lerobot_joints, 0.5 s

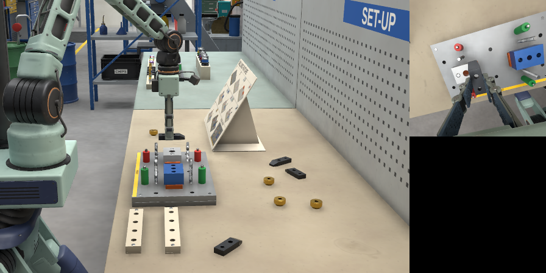R joints -73 31 -33 104 21 51 32, 353 357 140, 0 0 -100, -1 -100 0, 27. Torso joints 348. Base. Camera 312 -1302 630, 9 95 -29, 100 -9 1
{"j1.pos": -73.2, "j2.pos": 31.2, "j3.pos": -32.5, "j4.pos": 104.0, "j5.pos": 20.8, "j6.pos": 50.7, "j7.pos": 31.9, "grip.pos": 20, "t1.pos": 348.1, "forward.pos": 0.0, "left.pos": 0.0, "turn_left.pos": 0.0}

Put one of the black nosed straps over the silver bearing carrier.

{"j1.pos": -80.7, "j2.pos": 32.0, "j3.pos": -32.3, "j4.pos": 105.8, "j5.pos": 22.3, "j6.pos": 48.5, "j7.pos": 38.2, "grip.pos": 12, "t1.pos": 348.1, "forward.pos": -0.1, "left.pos": 0.2, "turn_left.pos": 0.0}
